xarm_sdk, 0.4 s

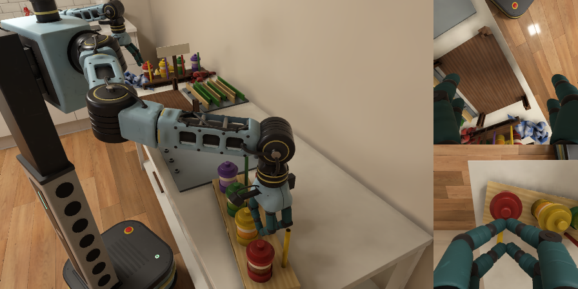R 102 -742 197, 0 0 -100, 38 92 0, 0, tips 18 -6 131, 19 7 131, -19 7 131, -19 -6 131. L 395 233 297, 4 3 -100, -62 78 0, 112, tips 19 66 131, 19 -66 131, -19 -66 131, -19 66 131. Base. Camera -285 -974 707, 60 58 -55, 68 -74 -5
right.set_servo_cartesian([101.6, -741.7, 196.7, -179.9, 0.1, 157.4])
right.set_gripper_position(0)
right.move_thumb(18.3, -6.1, 130.5)
right.move_index(18.6, 6.9, 130.6)
right.move_middle(-18.6, 6.5, 130.7)
right.move_ring(-18.6, -6.3, 130.7)
left.set_servo_cartesian([395.1, 232.8, 296.9, 179.9, 2.8, -141.5])
left.set_gripper_position(850)
left.move_thumb(18.5, 66.1, 131.0)
left.move_index(18.6, -66.1, 131.0)
left.move_middle(-18.6, -66.1, 131.0)
left.move_ring(-18.6, 66.1, 131.0)
base.move(0.0, 0.0, 0.0)

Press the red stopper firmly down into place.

right.set_servo_cartesian([101.6, -741.8, 264.2, -180.0, 0.1, 157.4])
right.set_gripper_position(231)
right.move_thumb(18.3, -22.9, 131.1)
right.move_index(18.6, 22.6, 131.2)
right.move_middle(-18.6, 22.7, 131.2)
right.move_ring(-18.6, -22.5, 131.2)
left.set_servo_cartesian([395.1, 232.8, 296.8, 179.9, 2.8, -141.6])
base.move(0.0, 0.1, 0.0)
